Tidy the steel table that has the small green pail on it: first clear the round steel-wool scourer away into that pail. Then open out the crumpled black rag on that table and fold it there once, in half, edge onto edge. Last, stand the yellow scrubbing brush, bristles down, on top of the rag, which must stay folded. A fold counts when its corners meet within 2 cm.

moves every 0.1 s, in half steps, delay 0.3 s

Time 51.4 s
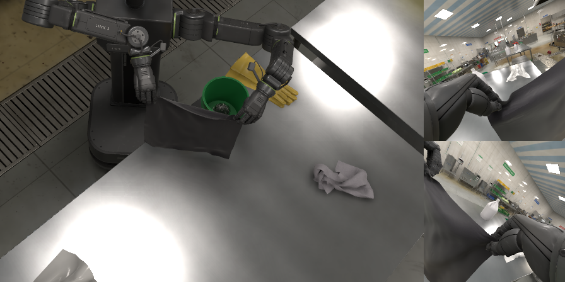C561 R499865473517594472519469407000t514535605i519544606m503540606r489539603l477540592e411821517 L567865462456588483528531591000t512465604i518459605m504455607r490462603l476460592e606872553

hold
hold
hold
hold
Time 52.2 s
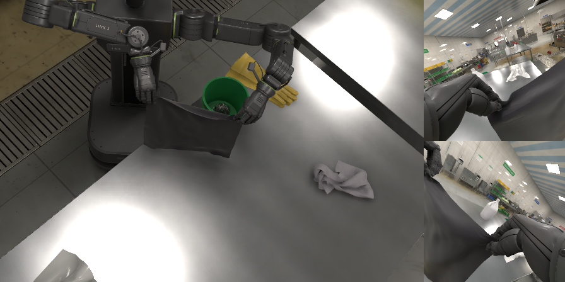C561 R499865473517594472519469407000t514535605i519544606m503540606r489539603l477540592e411821517 L567865462456588483528531591000t512465604i518459605m504455607r490462603l476460592e605872553

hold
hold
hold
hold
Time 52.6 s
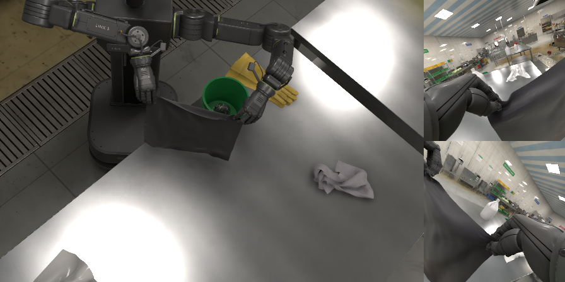C561 R499865473517594472519469407000t514535605i519544606m503540606r489539603l477540592e411821517 L567865462456588483528531591000t512465604i518459605m504455607r490462603l476460592e605872553

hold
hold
R496502501 L498500501
R494514491 L497510490498496501500
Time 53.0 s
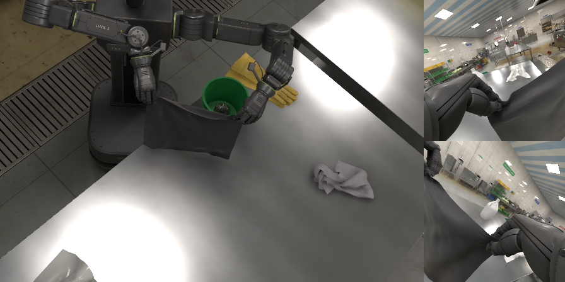C561 R499865473517594472519469407000t514535605i519544606m503540606r489539603l477540592e411821517 L567865462456588483528531591000t512465604i518459605m504455607r490462603l476460592e606872553

R490530478498500501500 L498526476498494501500
R484552455496500499500 L496550454496490501500
R480570435494500500500 L494570433494488502500
R477580415493500498500e496542455 L491582413492486500500
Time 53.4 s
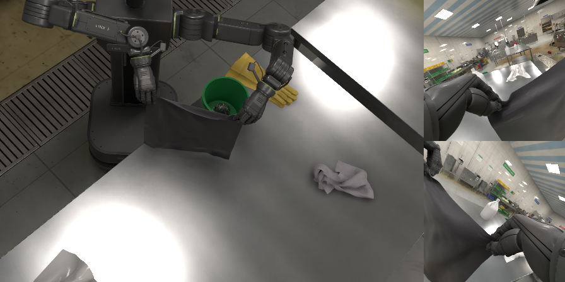C561 R498865472517594472519469407000t514535605i519544606m503540606r489539603l477540592e411821517 L567865462456588483527531591000t512465604i518459605m504455607r490462603l476460592e605872553

R478582402491500498500 L490584401490488501500
R477582394491500498500 L486582394490490501500e484496440
R476580390491498498500 L485580390490492501500
R478582390491498496500 L483580391490492501500
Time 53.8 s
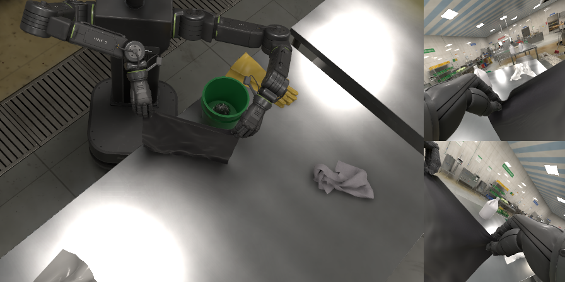C561 R496875463517594469519466408000t514535605i519544606m503540606r489538603l477540592e410826511 L567875452456587479522534592000t512465604i518460605m504455607r490462603l476460592e605873550

R478582390489498497500e502572448 L483582391490492501500
R479586392489498497500e507576450 L483586393490490501500
R480590396489496499500e508578454 L484590396490490501500
R479594400491496498500e511586456 L485594398490488501500
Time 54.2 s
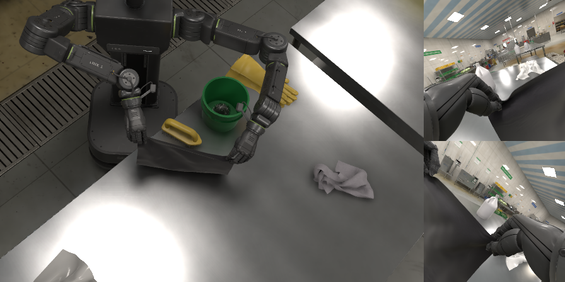C561 R493888445518592465519462409000t514535605i519544606m503540606r489538603l477540592e410836503 L564888434456586473518538591000t512465604i518460605m504455607r490462603l476460592e602873539

R480596402491496498500e514588459 L486596402490488501500
R481598406491496498500 L485598407489486499500
R482600410491496498500 L487600412491484496500
R482596420493496498500 L487596421491482496500
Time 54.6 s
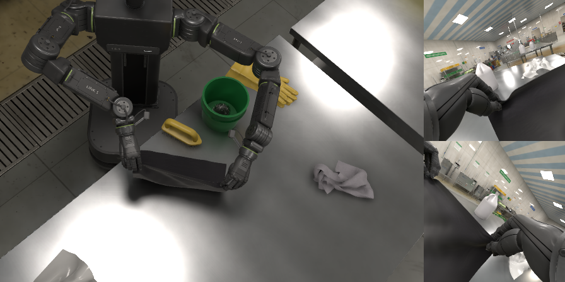C561 R490903428519590461520458412000t514535605i519544606m503540606r489538603l477540592e411848495 L562903416457584467513542590000t512466605i518460605m504455607r490462603l476460592e596877525

R485590429493498498500 L487590429491480496500
R485586438493498498500e518602483 L489586437493480496500
R486584442495498497500 L489584443492478494500
R485584444495498497500 L490584447492478494500
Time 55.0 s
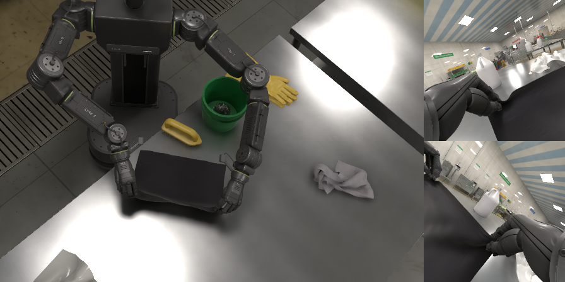C561 R488919412521588458522454414000t514535605i519544606m503540606r489538603l477540592e414863489 L559919401460582460507546588000t512466605i518460605m504455607r490462603l476460592e586886513

R485582446495498497500 L490580449492478494500
R485572452496498499500 L492572456492480494500
R488558464 L493560467495482495500
R501486512500500500500 L499496504500500500500
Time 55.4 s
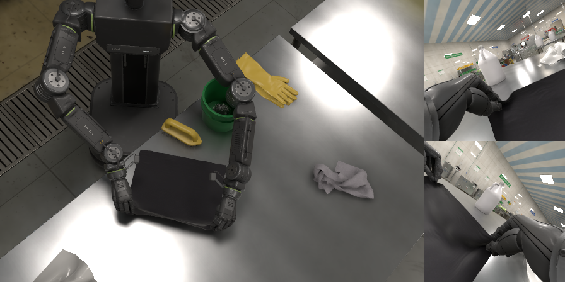C561 R486933402523587457523452415000t513535605i519544606m503540606r489538603l477540592e417878487 L558933390466581453499550587000t512466605i518460605m504455607r490462603l476460592e575896505

R504466524
hold
hold
hold
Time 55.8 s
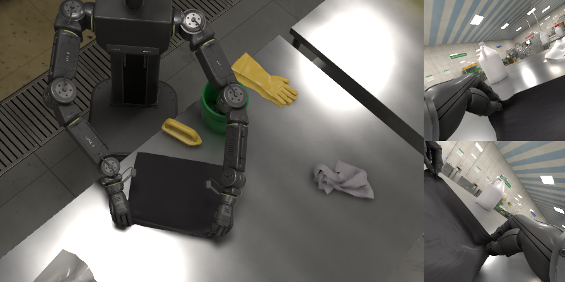C561 R485943396523587456524451416000t513535605i519544606m503540606r489538603l477540592e422888487 L557937387469581450496552586000t513466605i518460605m504456607r490462603l476460592e569900502

hold
hold
hold
L497494505
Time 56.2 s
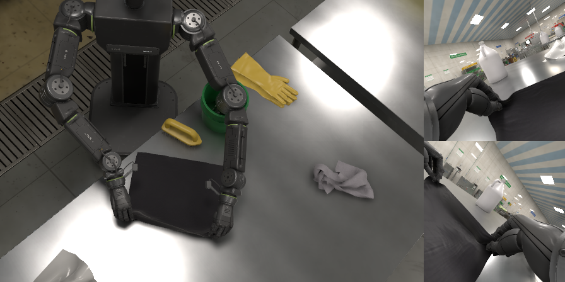C561 R486939399523587456524451416000t513535605i519544606m503540606r489538603l477540592e419884487 L557937387469581450496551586000t513466605i518460605m504456607r490462603l476460592e569900502

hold
hold
Le498488499
hold
Le498482494
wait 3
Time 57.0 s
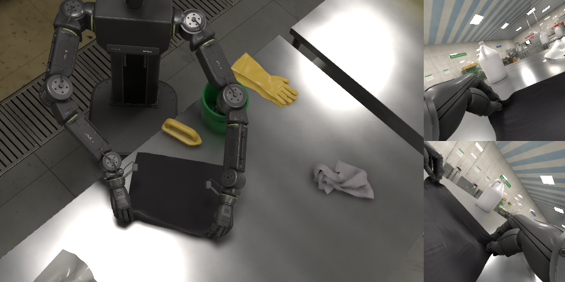C561 R486939399523587456524451416000t513535605i519544606m503540606r489538603l477540592e419884487 L557937387469581450496551586000t513466605i518460605m504456607r490462603l476460592e569899502

hold
hold
R498488507502502499500 L500486515505502496500
R498478515504504499500 L501478527511506493500
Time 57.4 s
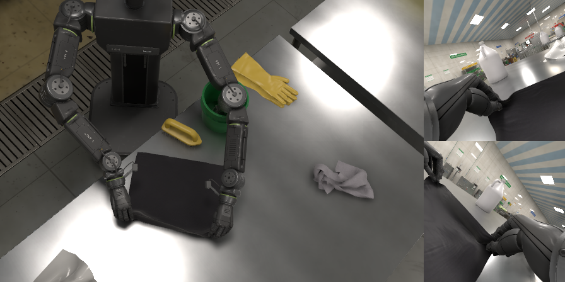C561 R486938399523587456524451416000t513535605i519544606m503540606r489538603l477540592e419884487 L557937387469581450496551586000t513466605i518460605m504456607r490462603l476460592e569897501

R501464527506508500500 L504462546520510488500
R502450539509510502500 L507452564527514484500e550406524
R505436557511512503500e485438504 L512436584535514482500e555386535
R507422573516512504500 L515428600537516484500e554384547
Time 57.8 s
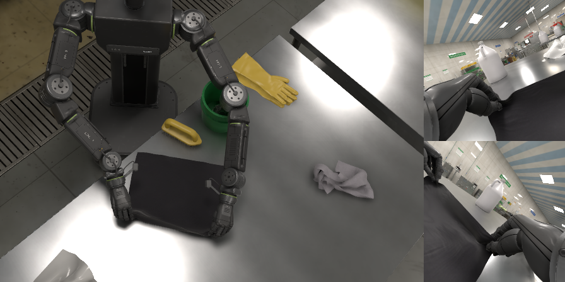C561 R486937399523587457523452415000t513535605i519544606m503540606r489538603l477540592e419883487 L557936388470582452498550587000t513466605i518460605m504456607r490462603l476460592e571895502

R507416585516512504500 L515420608536514488500e555398558
R508416591516512504500 L512420606531514492500
R506428581513510503500 L510430591524510496500
R505444565511508503500 L507444571518508497500
